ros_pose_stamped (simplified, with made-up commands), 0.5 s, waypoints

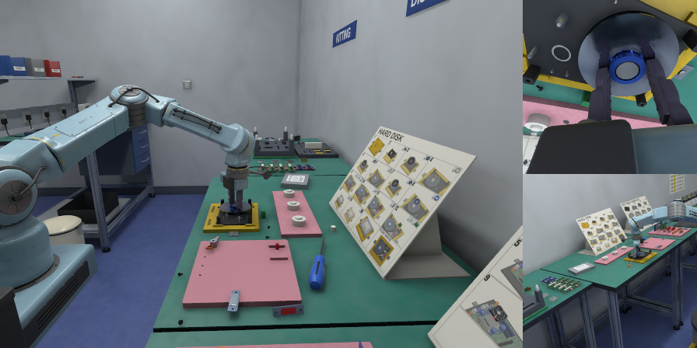R 367 -454 864, 1 1 -100, 84 54 1, 34. Base. Camera -508 -495 1219, 96 -3 -29, -3 -100 0
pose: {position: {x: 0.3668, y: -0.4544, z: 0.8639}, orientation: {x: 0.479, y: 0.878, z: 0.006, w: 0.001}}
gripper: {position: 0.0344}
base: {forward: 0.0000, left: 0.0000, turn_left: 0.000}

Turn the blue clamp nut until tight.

pose: {position: {x: 0.3640, y: -0.4553, z: 0.8628}, orientation: {x: 0.490, y: 0.872, z: 0.002, w: 0.000}}
gripper: {position: 0.0493}
